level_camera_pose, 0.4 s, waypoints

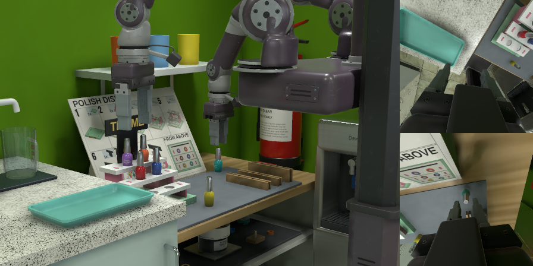R 59 383 1853, 0 100 0, 66 0 75, 30. L -136 216 1245, 0 100 0, 41 0 91, 73. Base. Camera 493, 0 19 98, 100 0 0
R515596713500600500566500575030 L466554561500600500541500591073 B500500500

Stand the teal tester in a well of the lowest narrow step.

R514604713
